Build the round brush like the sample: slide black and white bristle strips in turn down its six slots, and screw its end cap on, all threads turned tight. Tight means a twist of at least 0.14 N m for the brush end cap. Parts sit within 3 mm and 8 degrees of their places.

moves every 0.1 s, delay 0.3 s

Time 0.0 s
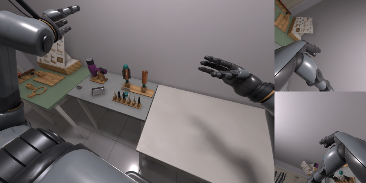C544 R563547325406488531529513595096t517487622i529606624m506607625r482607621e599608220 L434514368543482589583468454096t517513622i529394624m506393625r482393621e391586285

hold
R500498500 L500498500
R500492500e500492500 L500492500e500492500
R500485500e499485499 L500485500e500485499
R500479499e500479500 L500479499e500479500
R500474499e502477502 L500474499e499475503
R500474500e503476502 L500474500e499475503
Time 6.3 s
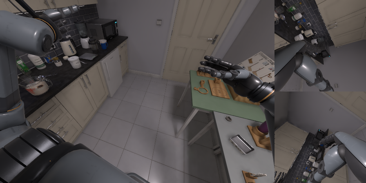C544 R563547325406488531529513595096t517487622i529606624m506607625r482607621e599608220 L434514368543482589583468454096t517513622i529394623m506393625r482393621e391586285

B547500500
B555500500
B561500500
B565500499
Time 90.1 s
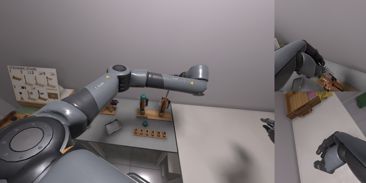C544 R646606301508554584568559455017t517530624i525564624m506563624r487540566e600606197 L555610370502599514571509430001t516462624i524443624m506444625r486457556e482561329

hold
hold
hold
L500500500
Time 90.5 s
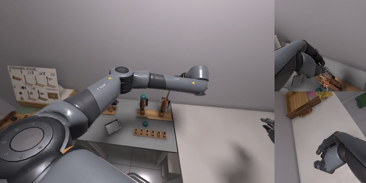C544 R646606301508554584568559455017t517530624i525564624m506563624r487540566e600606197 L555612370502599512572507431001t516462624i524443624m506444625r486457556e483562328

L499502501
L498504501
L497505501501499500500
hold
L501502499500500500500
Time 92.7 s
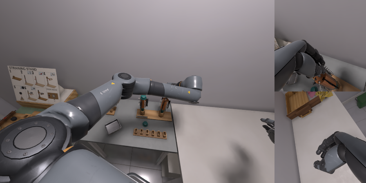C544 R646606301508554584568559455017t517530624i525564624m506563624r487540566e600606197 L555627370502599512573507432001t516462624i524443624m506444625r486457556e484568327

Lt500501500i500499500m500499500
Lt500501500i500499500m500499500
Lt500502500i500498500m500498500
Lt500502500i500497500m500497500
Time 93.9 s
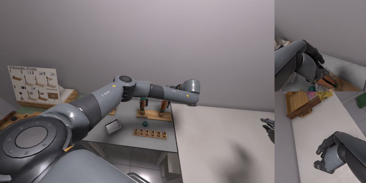C544 R646606301508554584568559455017t517530624i525564624m506563624r487540566e600606197 L555631370502599513573507432014t517468623i525438624m506437625r487459562e485571326

L500486500500501500500t500502500i500498500m500498500
L500470500500503500500
L499455500500507501500e488477511
L499447498499512501500t500503500i500497500m500497500e485471513
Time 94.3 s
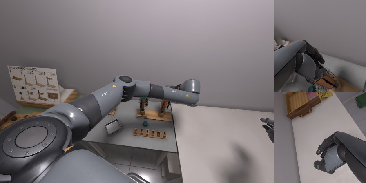C544 R646606301508554584568559455017t517530624i525564624m506563624r487540566e600606197 L555631370502599512573507432013t517468623i525438624m506438625r487459566e485571326

L498441497499516501500t500508500i501492500m500492500
L497440496499518501500t500513500i501487500m500487500e478465511
L497440495499518502500t500514500i501486500m500486500e479454508
L495441492499518502500e479451505
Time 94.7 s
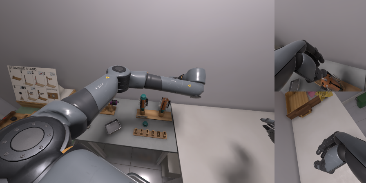C544 R646606301508554584568559456017t517530624i525564624m506563624r487540566e600606197 L555611370503599512563507422019t517471623i525435624m506435625r487459566e480562330

L492444486498518502500e475458502
L488448480498518501500e471468501
L481470469499518501500e465474500
L475496460499518502500e460485500
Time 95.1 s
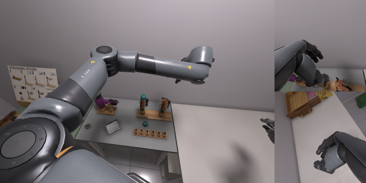C544 R646606301508554584568559455017t517530624i525564624m506563624r487540566e600606197 L553586367503599510539508408048t517485623i527421625m506421625r487459566e471545334

L474521459498518502500e462499500
L476537464498518502500
L477546470498518502500
L477549475498518501500
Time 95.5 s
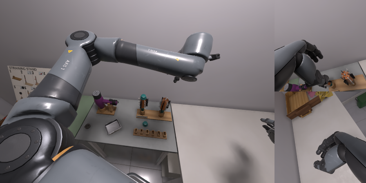C544 R646606301508554584568559456017t517530624i525564624m506563624r487540566e600606197 L544576353504600508513508401050t517487623i527420624m506420625r487459566e456533334

L476552481498518501500
L475553488498518501500
L476554497498518501500
L477555505498519501500
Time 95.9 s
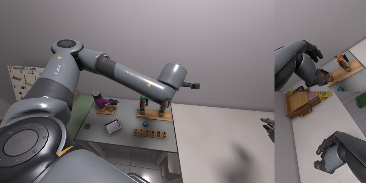C544 R646606301508554584568559456017t517530624i525564624m506563624r487540566e599606197 L534596340503600505485506401050t517487623i527420624m506420625r487459566e441540334

L479555511499519501500
L481555514499518501500
L484557513499518501500e485514492
L487558511499518501500
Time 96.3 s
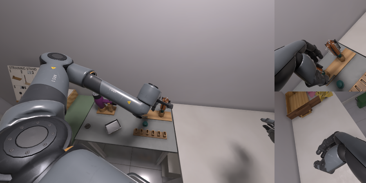C544 R646606301508554584568559456017t517530624i525564624m506563624r487540566e600606197 L524619340502600502459503409050t517487623i527420624m506420625r487459566e426549330

L490557509499516500500
L493553506499514500500
L496544504500510500500
L498532503500505500500
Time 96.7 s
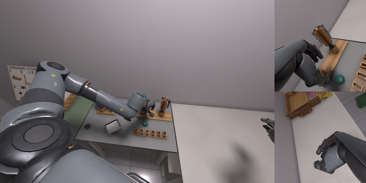C544 R646606301508554584568559455017t517530624i525564624m506563624r487540566e600606197 L518643345500600501436500423050t517487623i527420624m506420625r487459566e419556327

L500517501e505508501
hold
L500500501
hold
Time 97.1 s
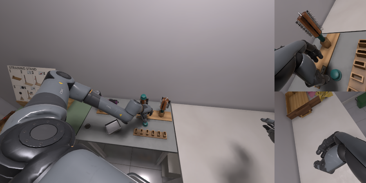C544 R646606301508554584568559455017t517530624i525564624m506563624r487540566e600606197 L516661346499600500427499432050t517487623i527420624m506420625r487459566e421566326

hold
hold
L500514500t500497500i500501500m500501500
L500529499t500493500i500503500m500503499r500500499
L499538498t500498500i500501500m500501500r500501500
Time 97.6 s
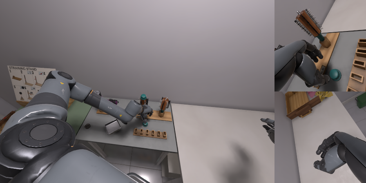C544 R646606301508554584568559455017t517530624i525564624m506563624r487540566e600606197 L516661346500600500427500432050t517487623i527420624m506420625r487459566e421566326

L499539499t500495500i500503500m500503500r500500499
L500536500t500502500i500501500m500500501r500500501e508525494
L500528500i500500501e507519495
L500515499i500499500m500499500e503511497
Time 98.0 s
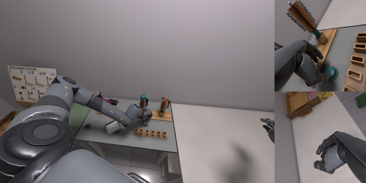C544 R646606301508554584568559455017t517530624i525564624m506563624r487540566e600606197 L516671346499600500427499432044t517482623i526422624m506422624r487460566e423573325

L500505500e500504498
L500500500e499500499
Lt500497500i500503500m500503500e500500500
Lt500492500i499509500m500509500
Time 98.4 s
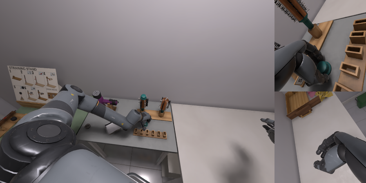C544 R646606301508554584568559455017t517530624i525564624m506563624r487540566e600606197 L516683345499600500427499432045t517484623i526422625m506422625r487460567e426582323

Lt500498500i500501500m500501500
Lt500492499i500503499m500503499r500500498
Lt500498500i500504500m500504500r500501500
Lt500497500i500504500m500505500r500501500
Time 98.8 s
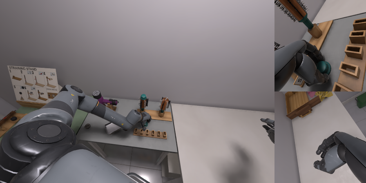C544 R646606301508554584568559455017t517530624i525564624m506563624r487540566e600606197 L516683346499600500427500432040t517481623i526425625m506425625r487460567e426582323

Lt500501500i500504500m500504500r500500501
Lt500497500i500501500m500501500
Lt501489498i500503499m500503498r500499498
Lt502482496i500506499m500506498r500500497
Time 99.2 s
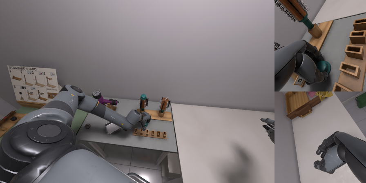C544 R646606301508554584568559455017t517530624i525564624m506563624r487540566e600606197 L516683346499600500427500432032t517478623i526430625m506430625r487460567e426582323

Li499507498m500507497
Lt501483496i499509498m500509497r500500497
Lt501484496r500500497
Lr500500497
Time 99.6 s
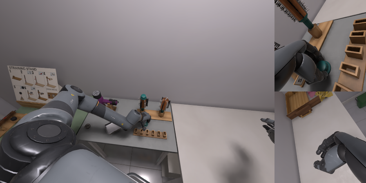C544 R646606301508554584568559455017t517530624i525564624m506563624r487540566e600606197 L516683346499600500427500432029t517475623i526430624m506430624r487460565e426582323

Lr500500497
L500498500
L501486500r500499497
L502472500
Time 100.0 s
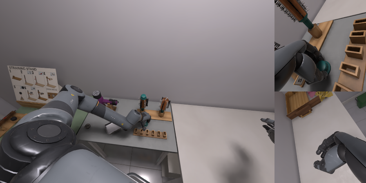C544 R646606301508554584568559455017t517530624i525564624m506563624r487540566e600606197 L516683346499600500427500432028t517475623i526430624m506430624r487460561e426582323

L505458500500496500500e496472509
L509450499500492500500m500509498r500499499e498471509
L514447498500485500500e504476509
L519449497500479501500
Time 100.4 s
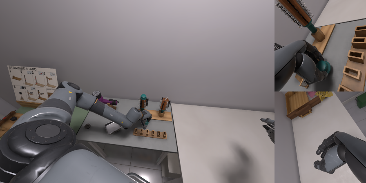C544 R646606301508554584568559455017t517530624i525564624m506563624r487540566e600606197 L517675345500600500427500431028t517475623i526430624m506430624r487459558e424578324

L522451498500475501500
L525452499500475501500
L526453504500475501500e532494512
L527455510500475501500e537492512
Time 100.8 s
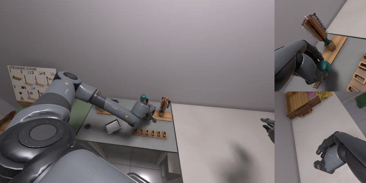C544 R646606301508554584568559455017t517530624i525564624m506563624r487540566e600606197 L523653345500600500446500416028t517475623i526430624m506430625r487458557e426568328

L527456516500475500500e540492510
L527458520501475500500e541492508
L527459525501475501500e543492506
L526463528500475501500e546490504
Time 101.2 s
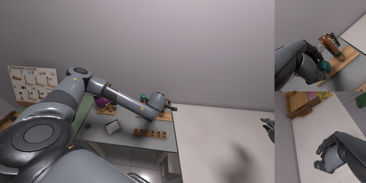C544 R646606301508554584568559455017t517530624i525564624m506563624r487540566e600606197 L535631348500600500485500401028t517475623i526430624m506430625r487458557e442565333

L526473529500477500500
L525485528500480500500
L516501519501486500500
L507513509501492500500
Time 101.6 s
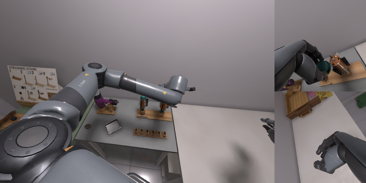C544 R646606301508554584568559455017t517530624i525564624m506563624r487540566e600606197 L545617358500600500518500402028t517475623i526430624m506430625r487458557e455561335

L501513502501496500500
hold
hold
hold
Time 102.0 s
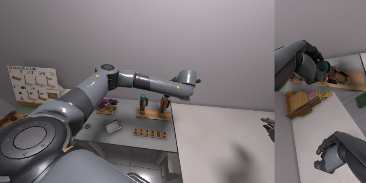C544 R646606301508554584568559455017t517530624i525564624m506563624r487540566e599606197 L551618365500600500535500407028t517475623i526430624m506430625r487458557e468562333

hold
L500502500
L500504500
L500505499
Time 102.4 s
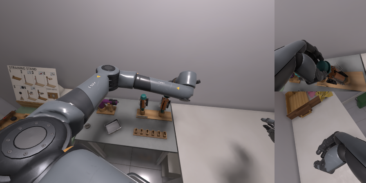C544 R646605301508554584568559455017t517530624i525564624m506563624r487540566e600606197 L551619365500600500536500407028t517475623i526430624m506430625r487458557e469563333

L500505499
L500505499
L501505499
L500505500
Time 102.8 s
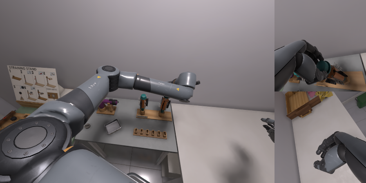C544 R646606301508554584568559455017t517530624i525564624m506563624r487540566e600606197 L551620365500600501536501407028t517475623i526430624m506430625r487458557e469564333

L500505500
L500505500
L500505500
L499505500
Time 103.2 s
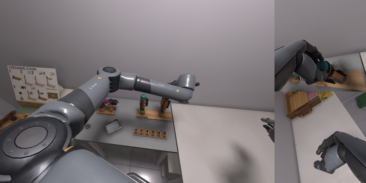C544 R646606301508554584568559455017t517530624i525564624m506563624r487540566e600606197 L551622364500600500536500407028t517475623i526430624m506430625r487458557e469565333

L499505500
L499505500
L499505500
L499505500
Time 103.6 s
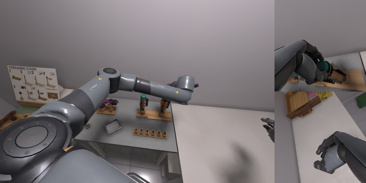C544 R646606301508554584568559455017t517530624i525564624m506563624r487540566e600606197 L551625365500600500536501407028t517475623i526430624m506430625r487458557e469566332

L500505500e501498500
L500504500
L500503500
L500503500
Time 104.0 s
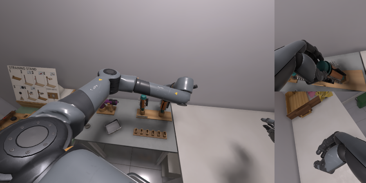C544 R646606301508554584568559455017t517530624i525564624m506563624r487540566e600606197 L551627365500600500536501407028t517475623i526430624m506430625r487458557e469567332

L500503500
L500500500
hold
hold
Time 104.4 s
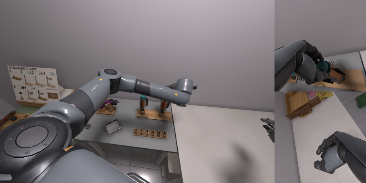C544 R646606301508554584568559455017t517530624i525564624m506563624r487540566e600606197 L551628365500600501536501407028t517475623i526430624m506430625r487458557e470567332

hold
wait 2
L499500500500507500500
L499500500500517500500
L499500500500532500500
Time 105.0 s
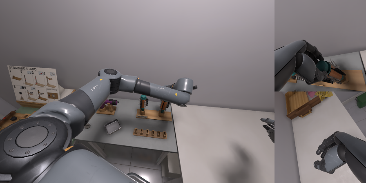C544 R646606301508554584568559455017t517530624i525564624m506563624r487540566e600606197 L551628365500600501536501407028t517475623i526430624m506430625r487458557e470567332

L499500500499545499500e460489506
L499500500499553499500
L499501500499558499500e457483502
L499501500500559499500
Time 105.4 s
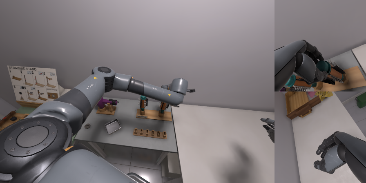C544 R646606301508554584568559456017t517530624i525564624m506563624r487540566e599606197 L551628365499600501502501400028t517475623i526430624m506430625r487458557e463565334

L499501500500557499500e478475500
L499500500499548499500
L500500501499538499500
L500500501499532500500
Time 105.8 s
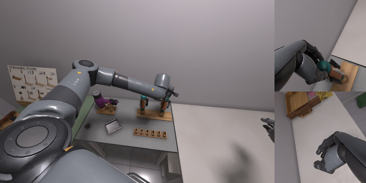C544 R646605301508554584568559456017t517530624i525564624m506563624r487540566e600606197 L551628365499600501427500431028t517475623i526430624m506430625r487458557e447559335

L500500501500530500500
L500500501500531500500e509510501
L501500501500533500500e509528500
L501500500500533500500e513538499
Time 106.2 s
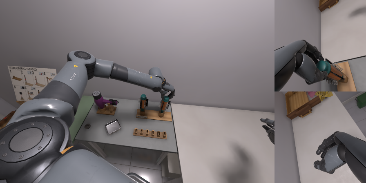C544 R646606301508554584568559455017t517530624i525564624m506563624r487540566e600606197 L551629365499600500402499481028t517475623i526430624m506430625r487458557e446550335

L501499501500536500500e522538497
L500499501499543500500
L501500500499544500500t501490498i500505499m500505498
L502500500500534500500t500498500i500501500m500501500
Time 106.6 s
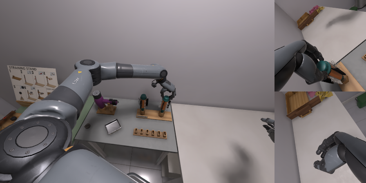C544 R646605301508554584568559456017t517530624i525564624m506563624r487540566e600606197 L551628365500600501404500528028t517475623i526430624m506430625r487458557e450558335

L501499500500518501500t500501500i500499500m500499500
L499499500500500501500t499501500i500498500m500498500
L498500500500482501500t499501500i500498500m500498500
L498500500500464501500t499502500i500497500m500497500
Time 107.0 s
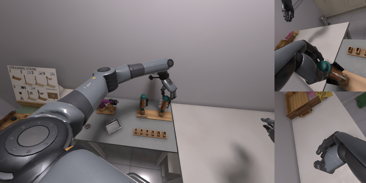C544 R646606301508554584568559455017t517530624i525564624m506563624r487540566e599606197 L551628365501600500432500573030t518476623i526430624m506430625r487458557e466565333

L498500499500455500500t500506500i501494500m500494500r500501503e451492504
L498500499500456500500i500495500m500495500r500501505
L499500498500459500500i500497500r500502506
L501501498500461500500r500501506
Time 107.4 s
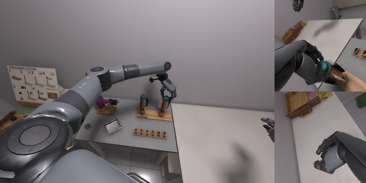C544 R646606301508554584568559456017t517530624i525564624m506563624r487540566e600606197 L551628365499600500411499546035t517478623i526427625m506427625r487458557e459566334

L501501498500462499500e481510496
L501500499501461499500r500500503e484534491
L500500500501459500500e494549487
L500499500501451500500e507546487
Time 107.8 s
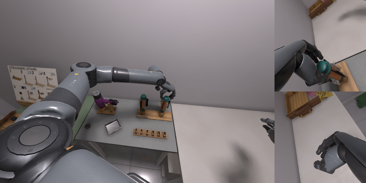C544 R646606301508554584568559456017t517530624i525564624m506563624r487540566e600606197 L551628365499600500401499488044t517483623i526423625m506423625r487460564e445561335

L500500501501443500500
L502499501501439500500
L502500501501440501500t500497500i500503500m500504500
L501500501501443501500t500495500i499509500m500505500e550513493
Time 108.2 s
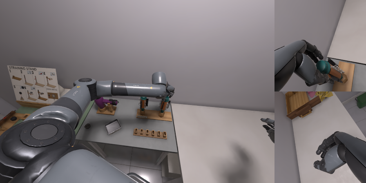C544 R646606301508554584568558455017t517530624i525564624m506563624r487540566e600606197 L551628364500600499429499429044t517483623i526423625m506423625r487460566e443577330

L501499500501449501500i499507500m500505500
L500499500501463502500t500496500m500505500
L499500499501478502500t500496500i500503500m500505500
L499499500501497501500i500503500
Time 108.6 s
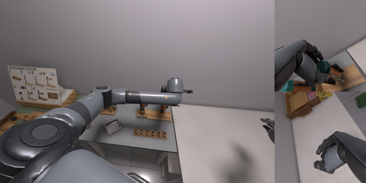C544 R646606301508554584568559455017t517530624i525564624m506563624r487540566e599606197 L551629365501600499507499400037t517480624i526428625m506427625r487460566e459586327

L499499500501514501500t500499500i500501500m500501499
L498500500500531500500t501492498i500503499m500504498r500500499e469494509
L498500500500545500500t501485496i500506498m500507497r500500497
L498500500500554500500t501482496i499508498m500508498
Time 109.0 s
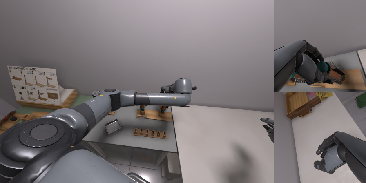C544 R646606301508554584568559455017t517530624i525564624m506563624r487540566e599606197 L551628365500600500528500404031t517478624i525431625m506430625r487460566e468587324

L499499499499558500500t500484496m500508497r500500497e454483507
L499499500499559500500t500484496i499509498m500510497r500500497
L499499500500558499500r500500497
L499499501500552498500r500500497e485470508
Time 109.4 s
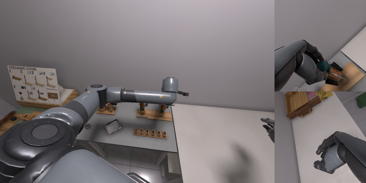C544 R646606301508554584568559456017t517530624i525564624m506563624r487540566e600606197 L551629365499600500461500408028t518475623i525432624m506431624r487460564e453584328

L499499502499546499500
L499499502499543500500m500509497r500499497
L500499502499542500500
L500499502499542499500
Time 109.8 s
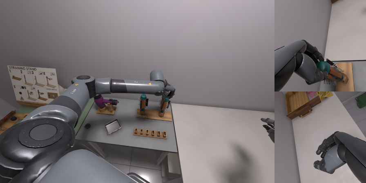C544 R646606301508554584568559456017t517530624i525564624m506563624r487540566e600606197 L551629365499600501407500464027t518476623i525432624m506431624r487460560e442574331

L501499501499545499500t500485496i499508498r500499499
L501498501500548500500
L501498501500543500500t500492498i500504499m500504499
L502498500499531500500t500499500i500501500m500501500r500501500
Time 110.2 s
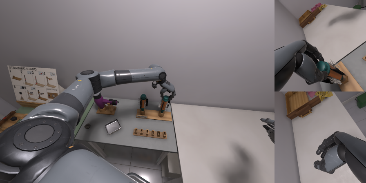C544 R646606301508554584568559455017t517530624i525564624m506563624r487540566e600606197 L550629365500600501403499525027t518476623i525432624m506431624r487459558e448569333

L502498500499518500500t500501500i500499500m500499500
L501498500500508500500t499501500i500498500m500498500
L500499500t499501500i500498500m500497500
Lt499502500i500498500m500497500
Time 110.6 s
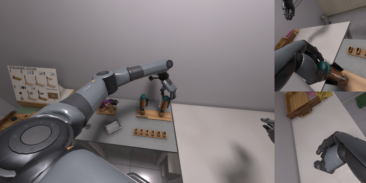C544 R646606301508554584568559455017t517530624i525564624m506563624r487540566e600606197 L551629365500600500430500571030t518477623i525432624m506431625r487459557e465569332

Lt499506500i501493500m500494500r500500504
Lr500501506
Lt499503500
Li500499500r500500505
